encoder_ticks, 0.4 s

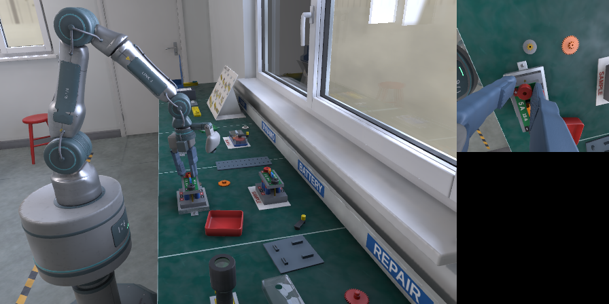R joints -8 11 129 -3 35 116, 437 50 94, 9 -2 -100, 96 -25 9, 31. Torso joints 64. Base. Camera 647 -1026 629, -7 92 -39, 100 5 -5
1955,2168,3516,2009,2450,3363,31,64,0,0,2048

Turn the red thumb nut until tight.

1969,2165,3520,2099,2454,2689,31,64,0,0,2048
